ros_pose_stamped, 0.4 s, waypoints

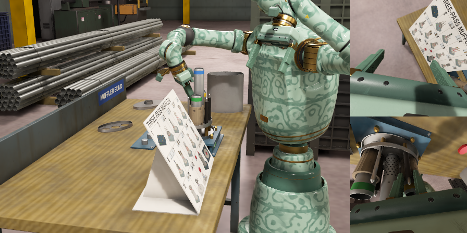R 464 -55 187, -42 3 -91, -7 -100 0, 23. L 442 449 388, 50 16 -85, 30 -95 0, 110. Base. Camera 1129 1540 602, -33 -90 -28, -94 35 -1
right_pose: {position: {x: 0.4639, y: -0.0547, z: 0.1875}, orientation: {x: -0.976, y: 0.034, z: 0.215, w: 0.006}}
right_gripper: {position: 0.0227}
left_pose: {position: {x: 0.4425, y: 0.4486, z: 0.3881}, orientation: {x: -0.951, y: -0.147, z: -0.268, w: 0.042}}
left_gripper: {position: 0.1100}
base: {forward: 0.0000, left: 0.0000, turn_left: 0.000}

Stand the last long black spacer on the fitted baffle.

right_pose: {position: {x: 0.4722, y: -0.0550, z: 0.1934}, orientation: {x: -0.976, y: 0.034, z: 0.214, w: 0.004}}
right_gripper: {position: 0.0197}
left_pose: {position: {x: 0.4427, y: 0.4482, z: 0.3886}, orientation: {x: -0.951, y: -0.148, z: -0.270, w: 0.039}}
base: {forward: -0.0008, left: -0.0004, turn_left: -0.001}
